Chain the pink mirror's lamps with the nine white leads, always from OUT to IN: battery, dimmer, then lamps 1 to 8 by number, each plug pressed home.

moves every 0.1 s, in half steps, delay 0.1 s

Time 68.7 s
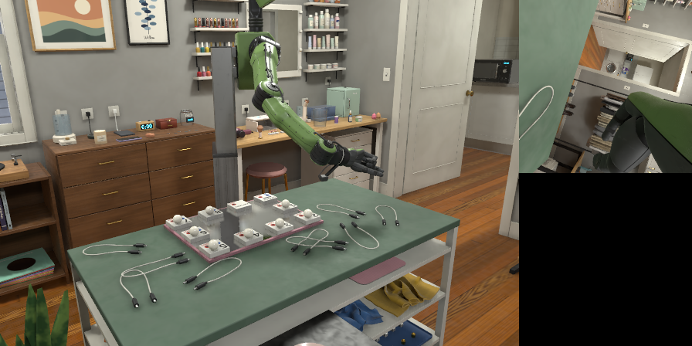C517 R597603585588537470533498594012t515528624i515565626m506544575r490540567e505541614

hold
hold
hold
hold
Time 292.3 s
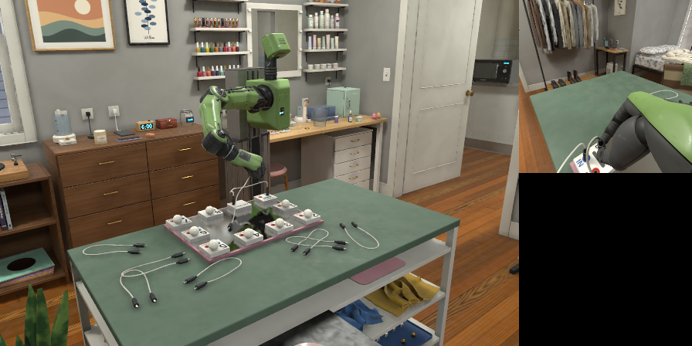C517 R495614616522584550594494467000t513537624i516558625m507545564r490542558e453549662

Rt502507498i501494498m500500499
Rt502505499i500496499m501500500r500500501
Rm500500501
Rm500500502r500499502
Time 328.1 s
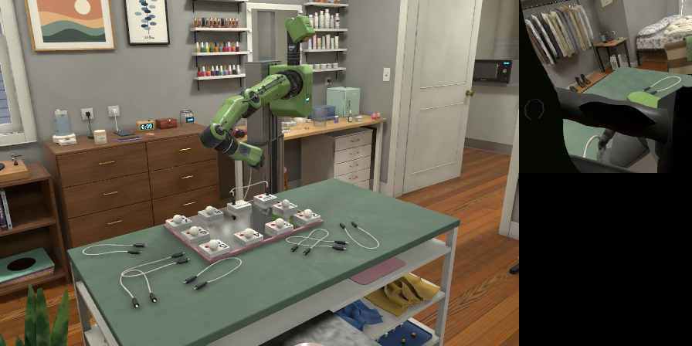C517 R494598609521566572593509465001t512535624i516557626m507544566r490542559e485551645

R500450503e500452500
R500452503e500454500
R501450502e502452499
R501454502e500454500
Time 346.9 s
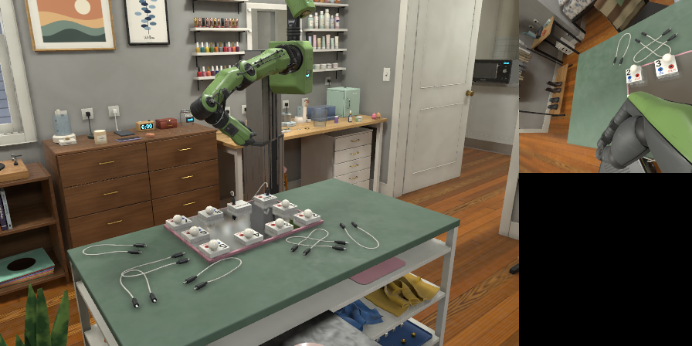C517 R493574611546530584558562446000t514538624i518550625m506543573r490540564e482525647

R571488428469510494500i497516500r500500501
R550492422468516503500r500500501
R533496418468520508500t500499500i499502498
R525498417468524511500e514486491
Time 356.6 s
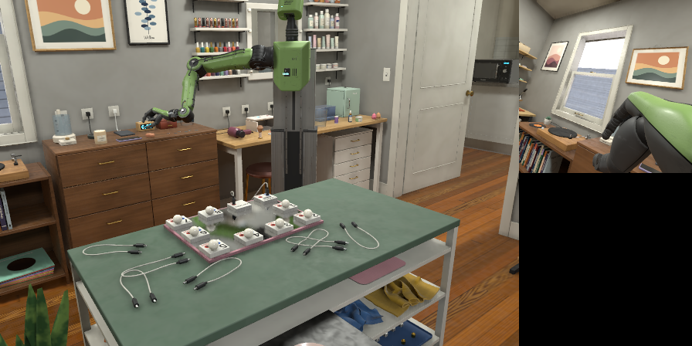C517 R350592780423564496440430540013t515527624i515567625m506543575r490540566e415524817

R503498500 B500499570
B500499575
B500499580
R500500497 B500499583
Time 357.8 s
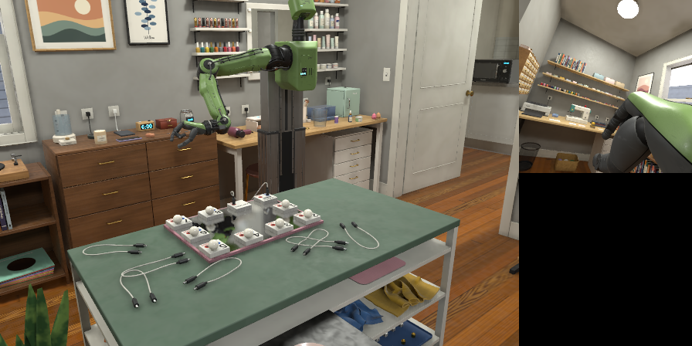C517 R415592666443564449429430493013t515527624i515567625m506543575r490540566e441524736

B501499572
B501499566
R498500501 B500499560
B500499553
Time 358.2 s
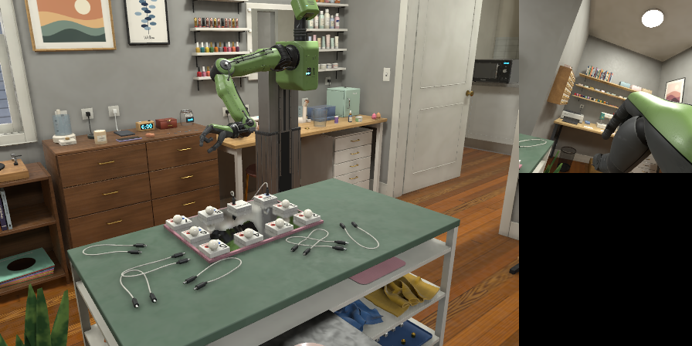C517 R448592643454564438432430478013t515527624i515567625m506543575r490540566e459524717

B501499545
R498500501 B501499537
B501499529
B500499520
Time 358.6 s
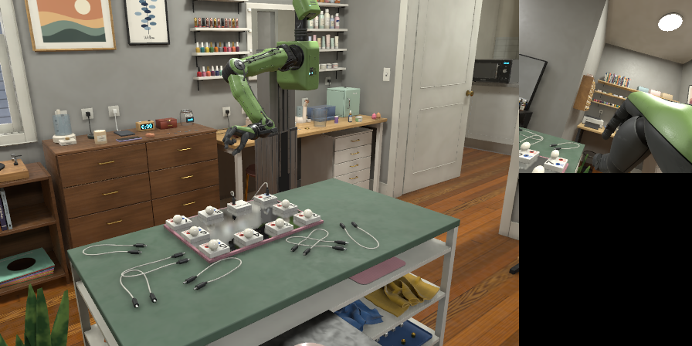C517 R472592632463564432435430470013t515527624i515567625m506543575r490540566e473524706

R498500501 B500499511
R497500503
hold
hold
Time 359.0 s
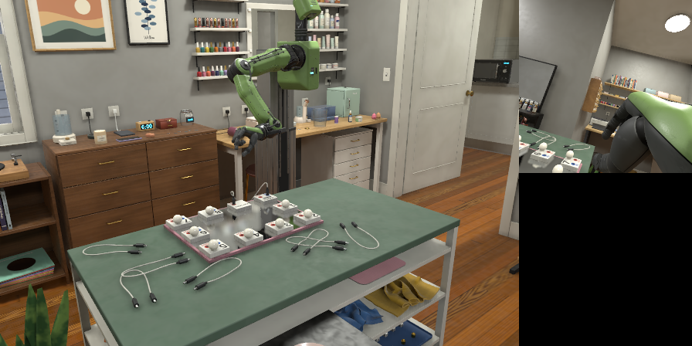C517 R479592629466564431436430467013t515527624i515567625m506543575r490540566e477524704

hold
hold
R485526526510502502500 B500500500
R471552550518506503500
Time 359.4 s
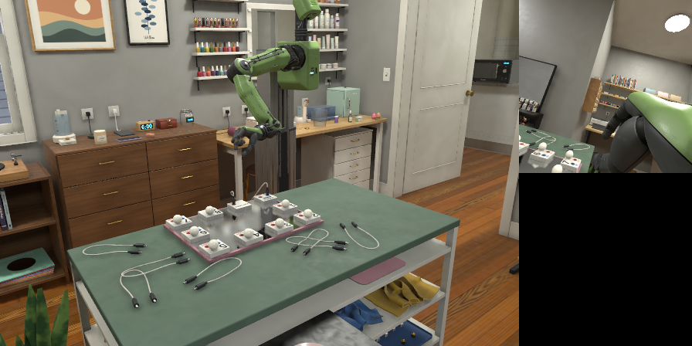C517 R478592629466564431436430467013t515527624i515567625m506543575r490540566e477524704

R465574558523504496500
R471580547524500488500
R481584539523496481500
R494582534520494473500
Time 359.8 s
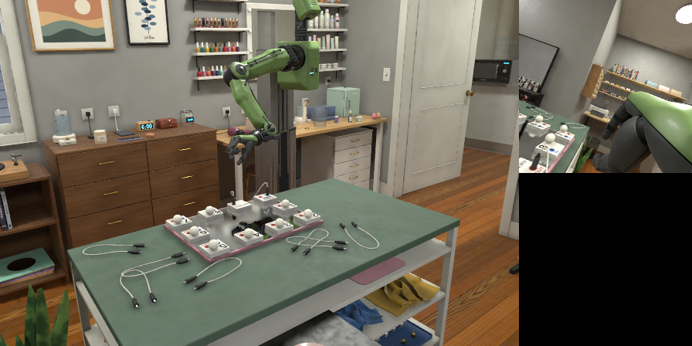C517 R472605639467574442434437459013t515527624i515567625m506543575r490540566e472529709

R506574526516492469500
R515564521513492466500
R514556517510494465500
R511552514509498467500
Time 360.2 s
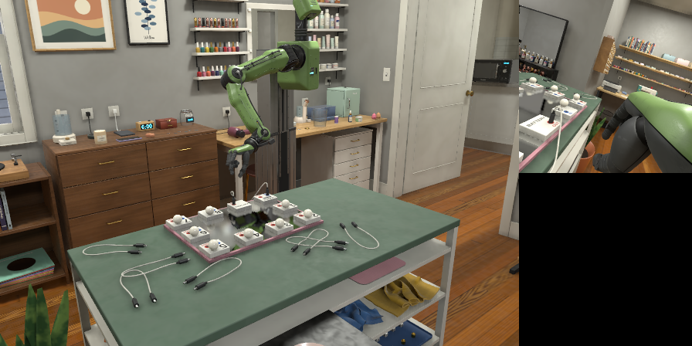C517 R474621645486585450425458449013t515527624i515567625m506543575r490540566e469532714

R507542515507500471500
R506532513505500475500
R504518507503500485500
hold
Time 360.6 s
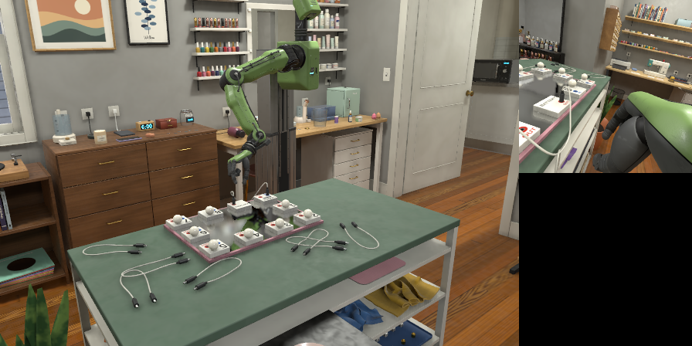C517 R476630648505589454419477446013t515527624i515567625m506543575r490540566e467534716

hold
hold
R498502501
R498510501e500510500
R500522500e500520497
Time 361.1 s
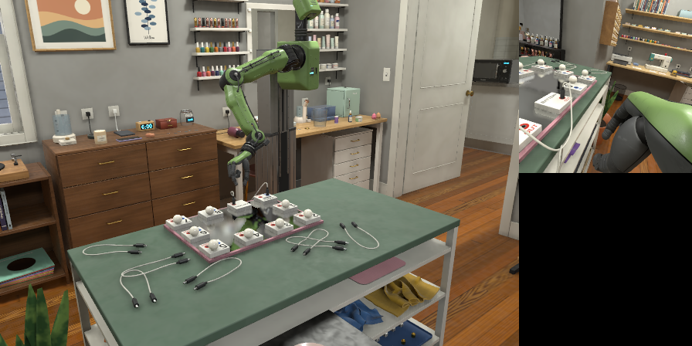C517 R476631648507589455418480446013t515527624i515567625m506543575r490540566e467535717

R501534502e500534497
R500546500e498546504
R500556500e498560510
R500560500e497566513
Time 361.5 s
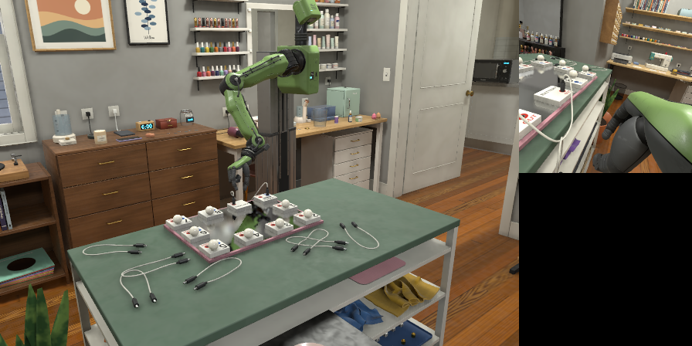C517 R476637649507589455418479446013t515527624i515567625m506543575r490540566e467541717

R501556502e498560510
R501550502e500550503
R500544500e500542497
R500548500e500548500
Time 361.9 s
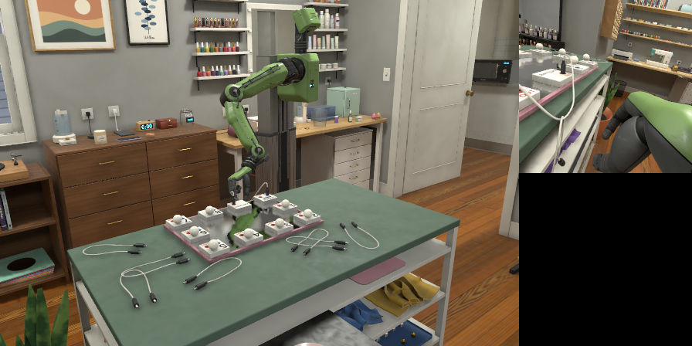C517 R476649649507589456418480447013t515527624i515567625m506543575r490540566e466554718

R501548502e498548501
R500552503e498552504
R500548500e500546500
R500548500e500548500
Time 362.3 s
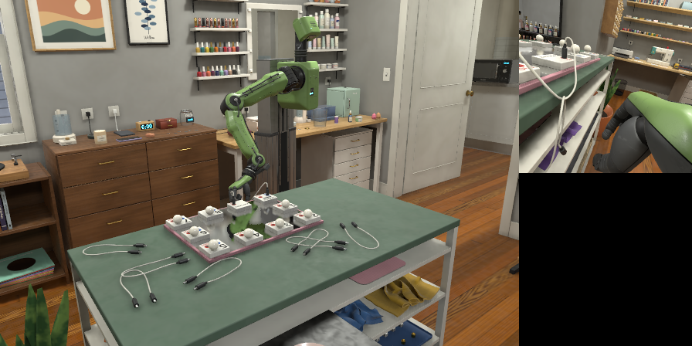C517 R476659649507589455418480447013t515527624i515567625m506543575r490540566e466563718

R500546500e500544500
R500548503e500548500
R501548502e500548500
R501546502e500546500
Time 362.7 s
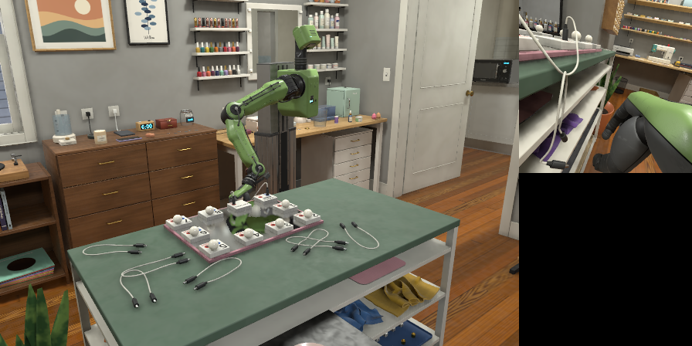C517 R476668648507589455418480447013t515527624i515567625m506543575r490540566e467573718

R500540500e502536493
R500530500e504522489
R500518500e502514493
Re500506500
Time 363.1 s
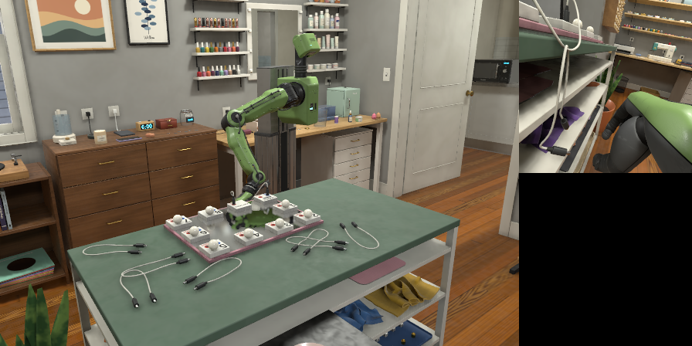C517 R476677648507589455418479446013t515527624i515567625m506543575r490540566e467580717

hold
hold
hold
hold
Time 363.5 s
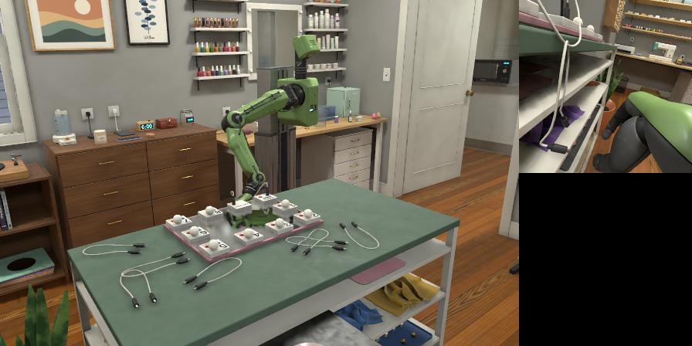C517 R476677648507589455418479446013t515527624i515567625m506543575r490540566e467581716

R500506500
R501520502e498520501
R501536502e500534497
R500550500e500548500
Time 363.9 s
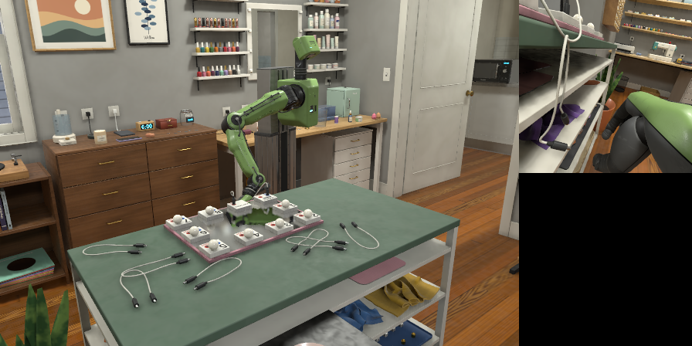C517 R476680649507589455418479446013t515527624i515567625m506543575r490540566e467583717

R499558498e498562510
R498558501e497564513
R501554502e498556507
R501550502e500550503
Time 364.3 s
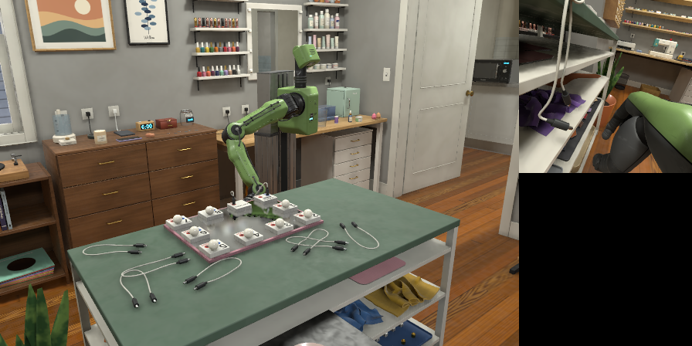C517 R476692649507589455418480447013t515527624i515567625m506543575r490540566e467595718

R500548500e498548501
R500548500e500546500
R500546500e500546500
R501540502e502536493
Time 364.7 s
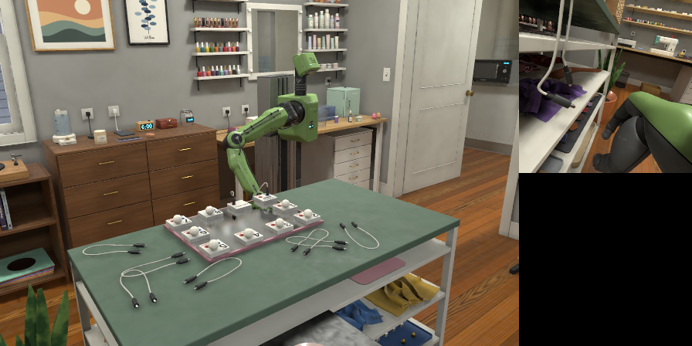C517 R476702648507589455418480447013t515527624i515567625m506543575r490540566e467605718

R501528502e504522489
R500514500
hold
R498500501
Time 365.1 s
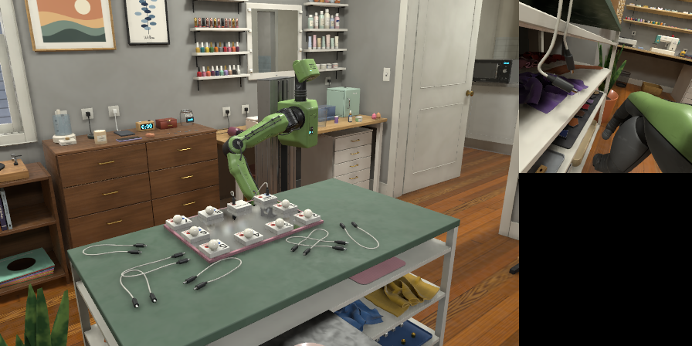C517 R476706648507589455418479446013t515527624i515567625m506543575r490540566e467610716

hold
hold
R505482491499494514500
R509462480497490528500
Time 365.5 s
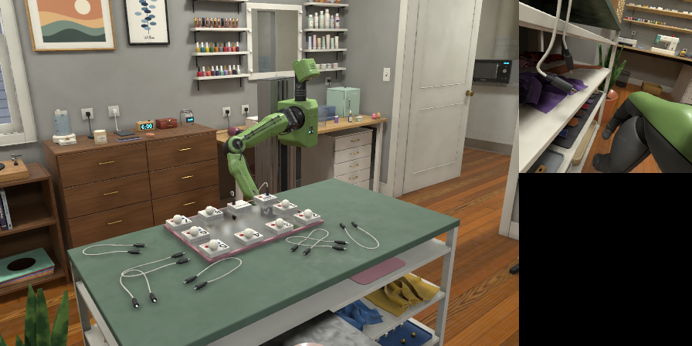C517 R476706648507589455418479446013t515527624i515567625m506543575r490540566e467610717

R513448471495488535500
R514442467491490533500
R517434468487492529500
R521432472482494522500
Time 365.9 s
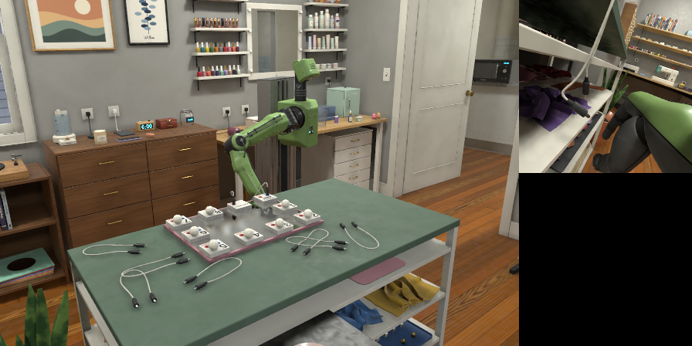C517 R478695642490587451430459442013t515527624i515567625m506543575r490540566e470606712

R523446481482494512500
R521464488485496504500
R513484494
hold
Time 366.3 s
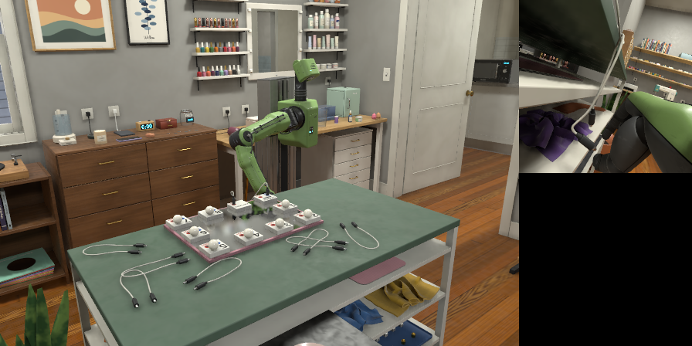C517 R482685638485580442436448444013t515527624i515567625m506543575r490540566e477599704

hold
R500500500
hold
R505500496500498500500
R509500492500498497500
R511500491502498496500
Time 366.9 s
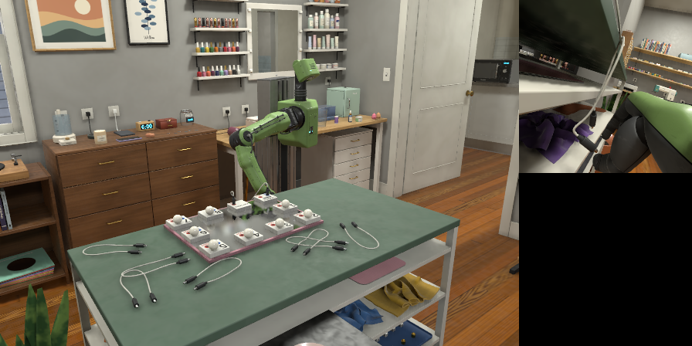C517 R483685638486580442436448444013t515527624i515567625m506543575r490540566e477598704

R512502493
R512502493503498497500
R514502491502498496500
R511500491502498496500
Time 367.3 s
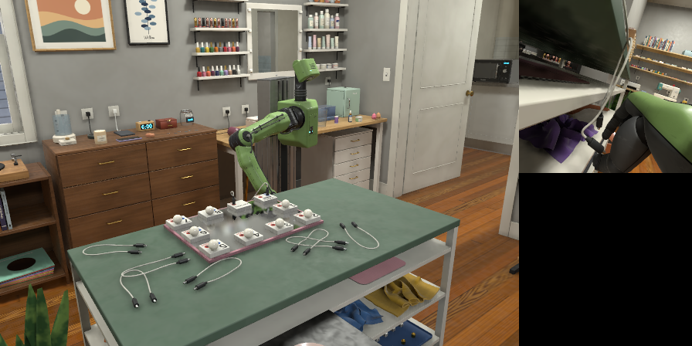C517 R485686636488581443435450443013t515527624i515567625m506543575r490540566e476599704

R511500491
R506500495502498499500
R504500499
hold
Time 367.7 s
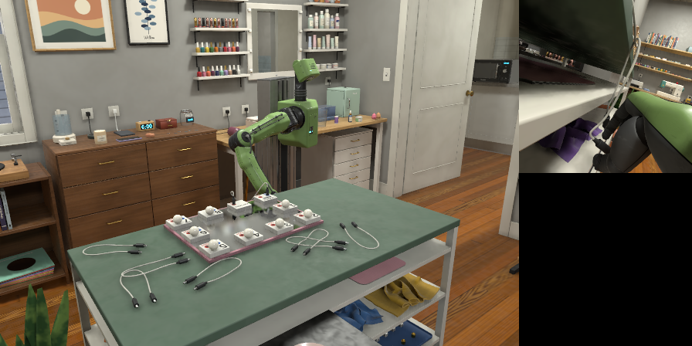C517 R487686634490582444435452441013t515527624i515567625m506543575r490540566e476600705

hold
R500498500t500503500i500498500
Rt500504500
Ri500498500
Rt500503500i500497500
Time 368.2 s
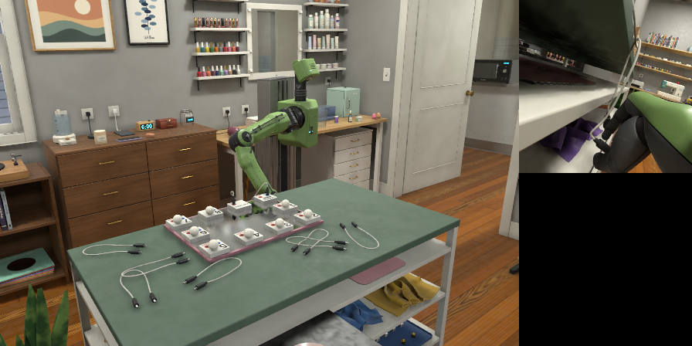C517 R487686635491582444435452441010t515530624i515566625m506543575r490540566e476600705

Rt500503500
Rt500503500i500497500
Rt500503500i500497500
Rt499503500i500497500
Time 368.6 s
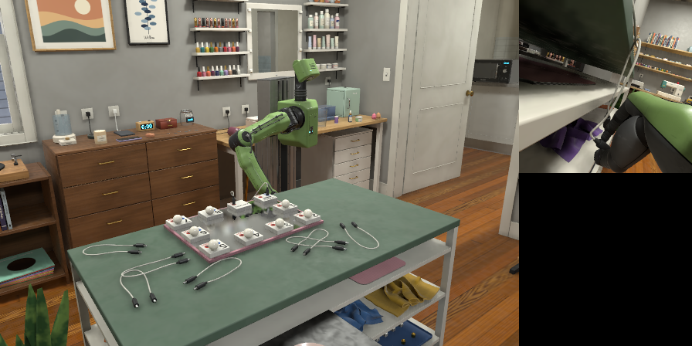C517 R487686635491582444435452441004t516534624i516563625m506543575r490540566e476600705

Rt499503500i500497500
Rt499503500i500497500
Rt501500500i500499500
Rt501505498i501494498m500500498r500500499
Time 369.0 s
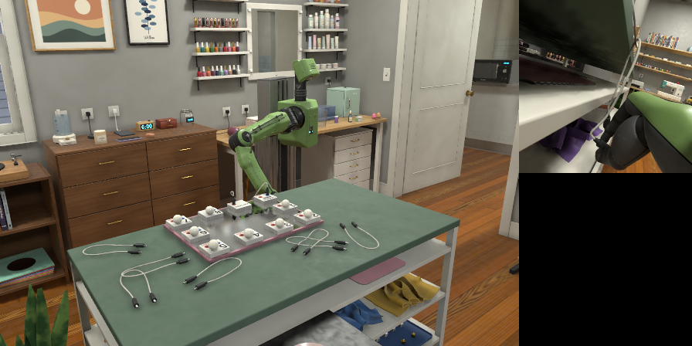C517 R487686634491582444435452441001t515536624i515560626m506543575r490540566e476600705

Rt502511496i502489496m500500497r500500497
Rt501514495i502487495m500500497
Rm500500497r500500497
Rm500500497r500500497
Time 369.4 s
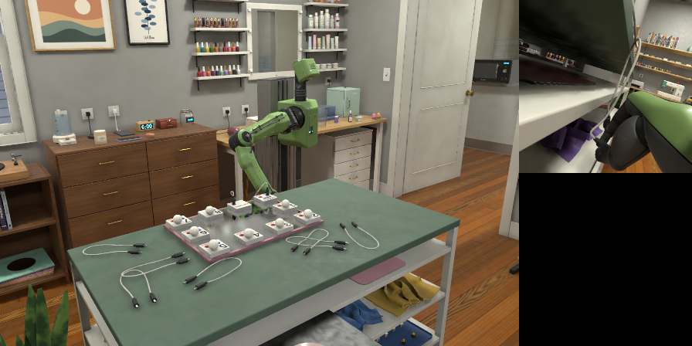C517 R487686634491582444435452441000t515537624i516559625m507543572r490540563e476600705

Ri502488496m500500497
Rm500500497r500500497
hold
Rm500500497r500501497
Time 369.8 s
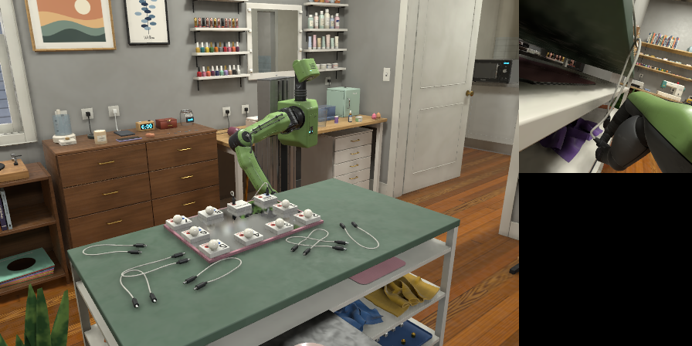C517 R487686634491582444435452441000t515537624i516559625m507544568r490540560e476600705

hold
Rm500500497r500501498
hold
hold
Rm500501498r500501499
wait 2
R498500501
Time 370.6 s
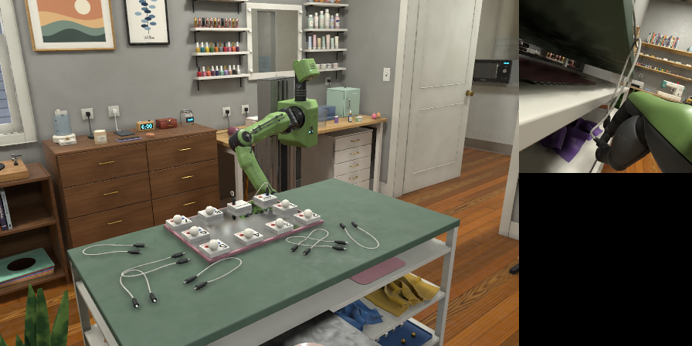C517 R487686635491582444435452441000t515537624i516559625m507545563r490543556e476600705

hold
hold
hold
R495494507497504503500
R490492513495510507500
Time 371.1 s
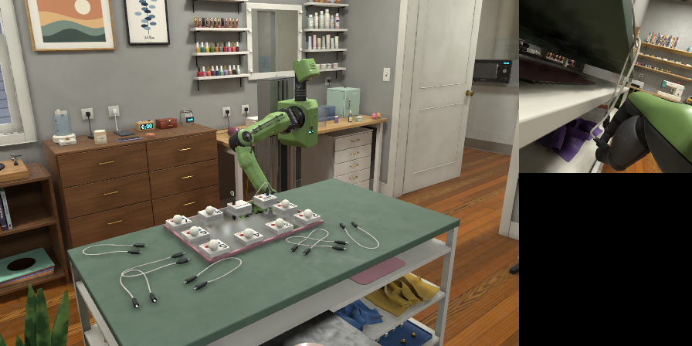C517 R487686635490582444435452441000t515537624i516559625m507545563r490543556e476600705

R488490520495512509500
R487490521496512508500
R488490520495510507500
R490490519495510507500
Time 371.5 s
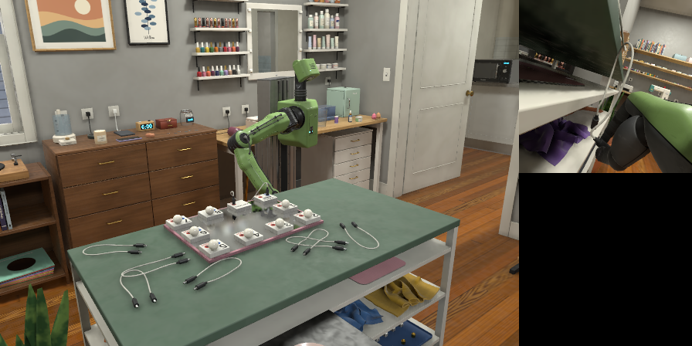C517 R484684638481579442433446448000t515537624i516559625m507545563r490543556e474602707

R493494514
R498498507500504503500
hold
hold
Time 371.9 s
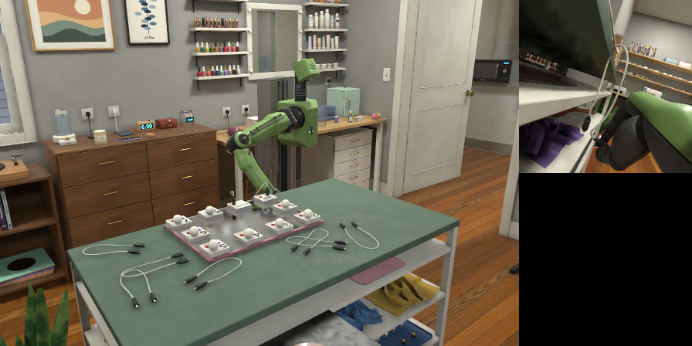C517 R483683641477578442433444452000t515537624i516559625m507545563r490543556e473604708

hold
R498498507498502501500
R496496517497504503500
R495494528497506505500
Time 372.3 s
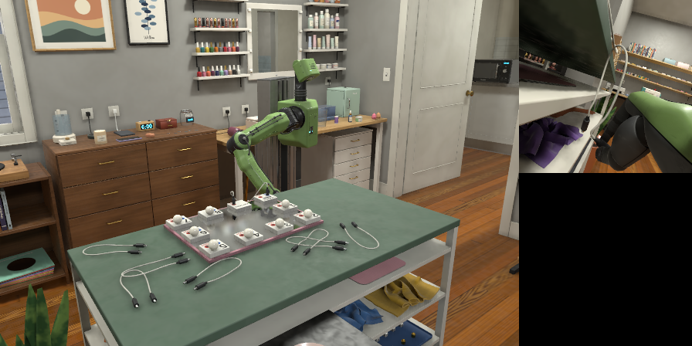C517 R483683642476578442433443453000t515537624i516559625m507545563r490543556e473604708

R494492536498510507500
R491490546496512508500
R489488553496514511500
R491486555496512511500
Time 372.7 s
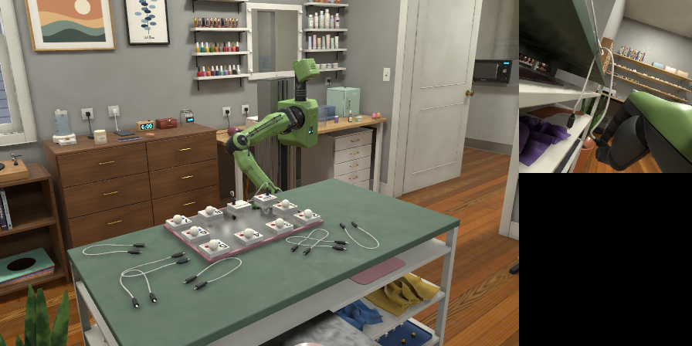C517 R481681650468575442432439458000t515537624i516559625m507545563r490543556e472605710

R491486552498510510500
R492488543499508508500
R491492533501508507500
R494494524499506506500
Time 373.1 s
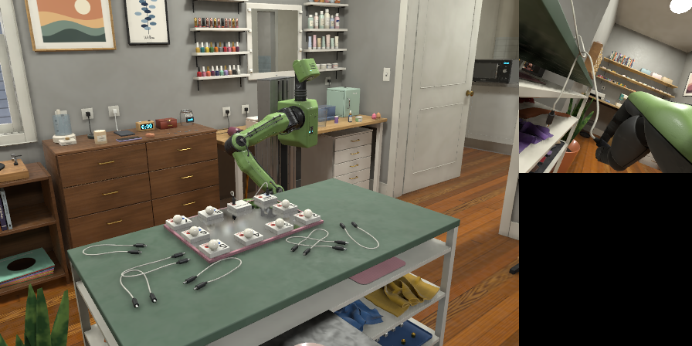C517 R479678660459572444434434464000t515537624i516559625m507545563r490543556e470606711

R497494515
R499496508500502503500
hold
hold
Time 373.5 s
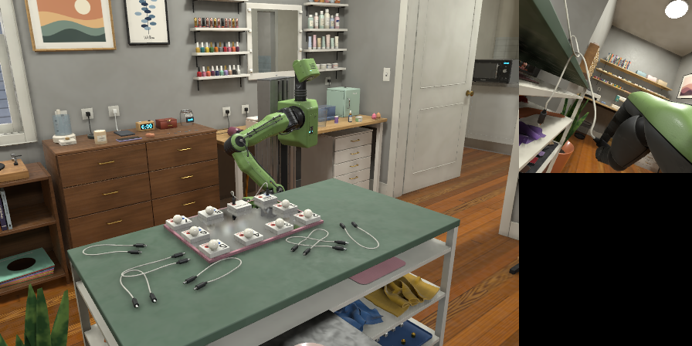C517 R478677663456571445435433465000t515537624i516559625m507545563r490543556e470606712

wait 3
R500498500
R500490500e502488499
R500478500e502476499
R501466502e500464500
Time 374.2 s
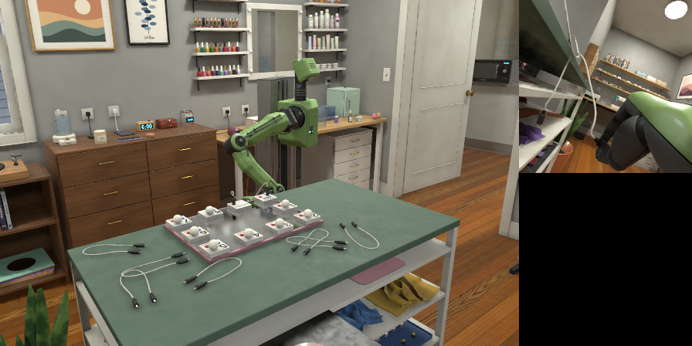C517 R478676662456571445435433465000t515537624i516559625m507545563r490543556e470606712

R501456502e502458499
R500446500e502450496
R500440500e503448495
R498442501e502448496
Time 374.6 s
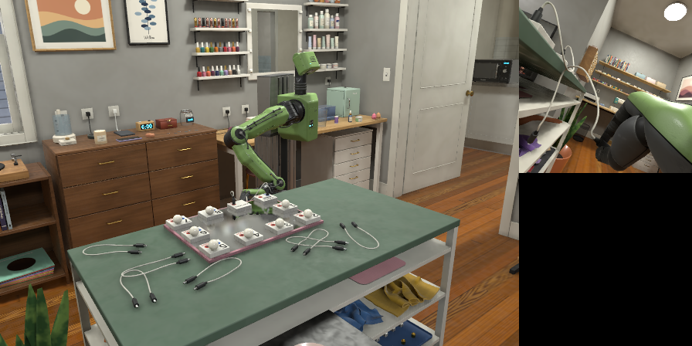C517 R478667662456570444435432466000t515537624i516559625m507545563r490543556e470598712

R497444500e500450497
R497448500e502452499
R497450500e502452499
R498448501e502452499
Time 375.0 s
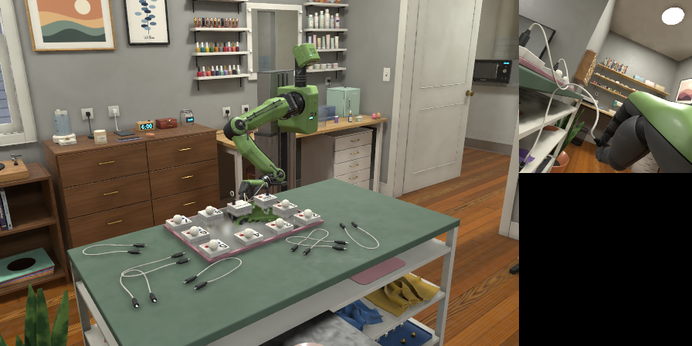C517 R478656662455570444436431466000t515537624i516559625m507545563r490543556e470588712

R498448501e502452499
R500450500e502452499
R499448498e502452499
R499448498e502452499
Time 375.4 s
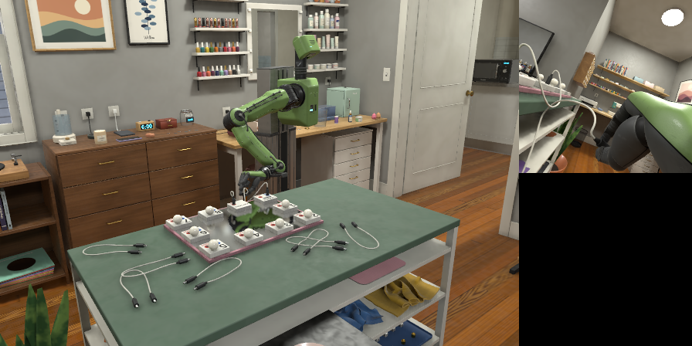C517 R478646663455570444435432466000t515537624i516559625m507545563r490543556e470578712

R498448501e502450499
R498448501e502450499
R498450501e502452499
R499450498e502452499
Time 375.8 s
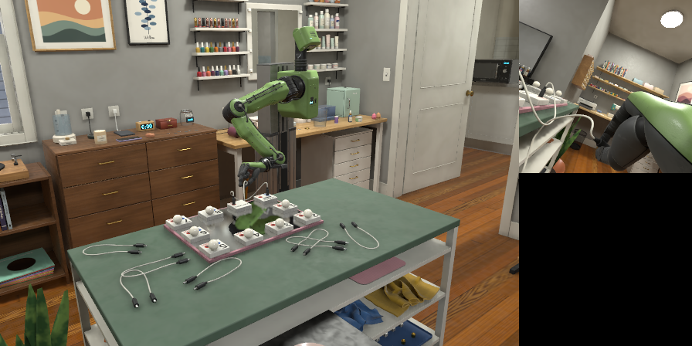C517 R478636663455570444435432466000t515537624i516559625m507545563r490543556e470568712

R500454500e500454500
R498464501e498458501
R498476501e498470501
hold
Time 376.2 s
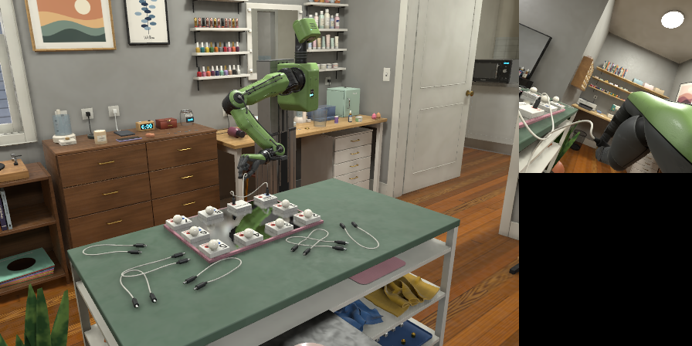C517 R478628663456571445435433465000t515537624i516559625m507545563r490543556e470558712

hold
hold
hold
hold
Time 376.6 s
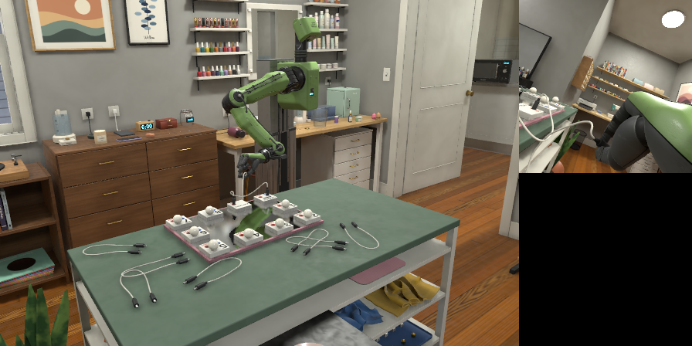C517 R478627662456571445435433465000t515537624i516559625m507545563r490543556e470557712

hold
hold
hold
hold
